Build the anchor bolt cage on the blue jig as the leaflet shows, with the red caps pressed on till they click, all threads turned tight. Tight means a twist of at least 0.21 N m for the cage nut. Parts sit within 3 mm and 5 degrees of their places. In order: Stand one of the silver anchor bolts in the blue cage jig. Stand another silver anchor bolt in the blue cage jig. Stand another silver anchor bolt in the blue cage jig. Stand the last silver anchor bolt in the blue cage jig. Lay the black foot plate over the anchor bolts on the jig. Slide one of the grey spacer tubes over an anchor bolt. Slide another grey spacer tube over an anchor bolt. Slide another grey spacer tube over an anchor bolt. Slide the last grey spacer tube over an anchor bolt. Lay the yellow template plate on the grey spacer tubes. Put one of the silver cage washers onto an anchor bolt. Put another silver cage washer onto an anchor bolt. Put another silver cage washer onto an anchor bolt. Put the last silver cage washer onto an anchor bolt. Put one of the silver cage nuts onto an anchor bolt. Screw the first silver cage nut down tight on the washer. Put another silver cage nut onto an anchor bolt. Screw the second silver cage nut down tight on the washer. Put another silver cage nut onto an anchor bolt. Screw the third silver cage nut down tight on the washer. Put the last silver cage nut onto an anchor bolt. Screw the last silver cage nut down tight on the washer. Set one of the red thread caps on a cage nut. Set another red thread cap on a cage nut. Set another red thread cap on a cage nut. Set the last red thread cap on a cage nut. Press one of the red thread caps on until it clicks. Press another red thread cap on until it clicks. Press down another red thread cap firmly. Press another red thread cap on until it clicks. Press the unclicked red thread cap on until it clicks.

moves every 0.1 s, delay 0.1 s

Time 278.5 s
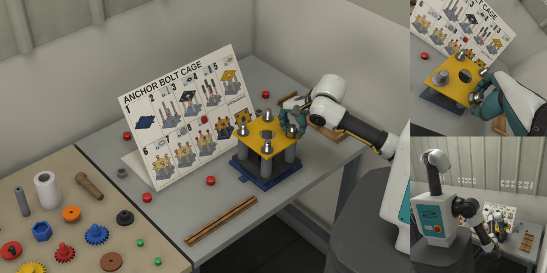C541 R558769570501600500428500570031t515524624i523571625m506570624r490540565l479539559e642741515

R499499499499456501500i500502500
R499498500499456501500
R499498500499457501500
R499498500499461501500
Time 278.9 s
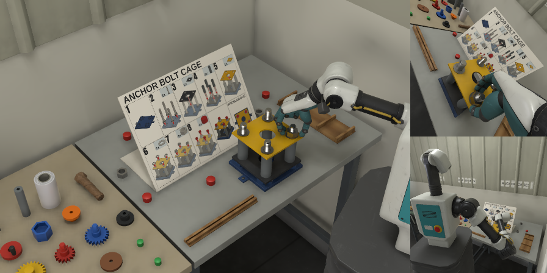C541 R557769570501600500403501525038t515520624i524573625m506574625r490540566l479539559e650731527

R499498500499473500500
R499498500500486500500
hold
hold
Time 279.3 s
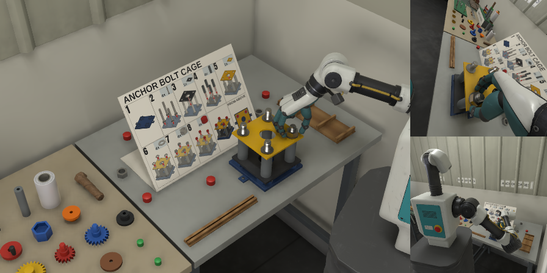C541 R557769570500600500401500486038t515520624i523573625m506574626r490540566l479539559e649726534

hold
hold
hold
R500499500
hold
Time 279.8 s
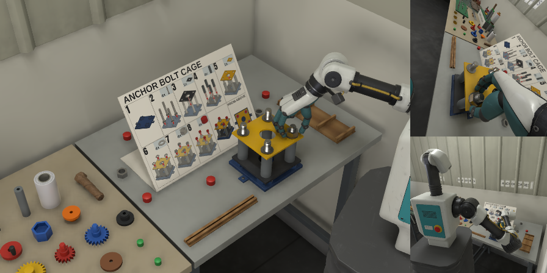C541 R557769570500600500401500486038t515520624i523573625m506574626r490540566l479539559e649725534

hold
hold
R500500499500501500500t500506500i500490500m500495500
R499501499500503500500
R499500499500509500500t500505500i500495500m500494500
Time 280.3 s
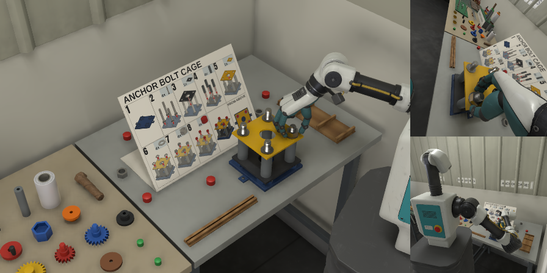C541 R558769570500600500401500487032t515523624i524569626m506571626r490540566l479539559e649725534

R500499499500518500500t500505500i500502500m500494500
R500499499500532500500t500501500i500498500m500499500
R500500499500543499500t501515496i499489497m500494497r500500499l500500499
R500499499500551500500t502525491i498482495m499487494r500500497l500500497
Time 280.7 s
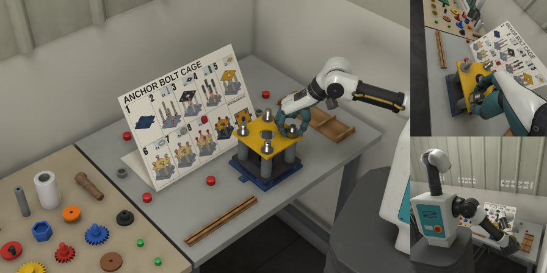C541 R557769570500600499401500516027t515526625i524568626m507568626r490540566l479539559e651727531

R500499499501555500500t504531488i497481494m499483493
R500498499501557499500t505534486i497480493m499482492r500500497l501500497
R500498499501559499500t506533486r500500497
R499498499500561499500t506529488i496482493m499485493l501501498
